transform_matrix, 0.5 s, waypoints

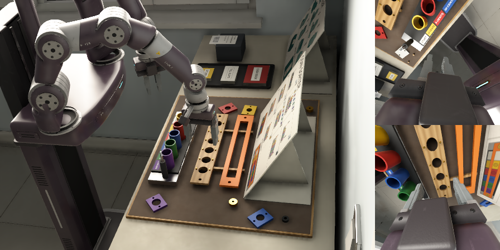R 447 -50 109, 0 -1 -100, 100 -7 0, 76. L 253 103 188, 0 -1 -100, -87 -50 1, 26. Base. Camera 804 -1191 1071, -26 75 -60, 96 24 -12
right matrix: 0.072 0.997 -0.002 0.447 0.997 -0.072 -0.009 -0.050 -0.009 -0.001 -1.000 0.109; gripper: 0.076
left matrix: 0.499 -0.866 -0.003 0.253 -0.866 -0.499 -0.009 0.103 0.006 0.007 -1.000 0.188; gripper: 0.026
base: 0.000 0.000 0.000

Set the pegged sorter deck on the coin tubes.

right matrix: -0.001 1.000 -0.005 0.455 1.000 0.001 0.000 0.009 0.000 -0.005 -1.000 0.078
left matrix: 0.499 -0.867 -0.005 0.253 -0.867 -0.499 0.000 0.107 -0.003 0.005 -1.000 0.189
